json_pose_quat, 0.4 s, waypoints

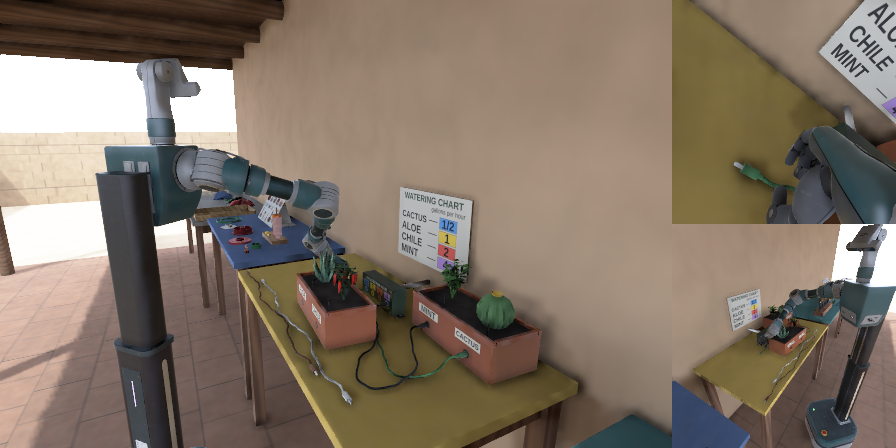R 560 -350 46, -1 0 -100, 67 -74 -1, 16, tips 17 25 107, 17 69 108, 7 44 75, -10 40 66, -21 39 59. Base. Camera -773 -872 626, 91 36 -23, 37 -93 -1
{"arm": {"position": [0.560, -0.350, 0.046], "rotation": [0.001, -0.933, -0.359, 0.007], "gripper": 0.016, "thumb": [0.017, 0.025, 0.107], "index": [0.017, 0.069, 0.108], "middle": [0.007, 0.044, 0.075], "ring": [-0.010, 0.040, 0.066], "little": [-0.021, 0.039, 0.059]}, "base": [0.000, 0.000, 0.000]}

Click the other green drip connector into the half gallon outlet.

{"arm": {"position": [0.580, -0.336, 0.004], "rotation": [0.000, -0.939, -0.345, 0.007], "gripper": 0.017, "thumb": [0.017, 0.024, 0.107], "ring": [-0.010, 0.040, 0.065], "little": [-0.022, 0.039, 0.059]}}
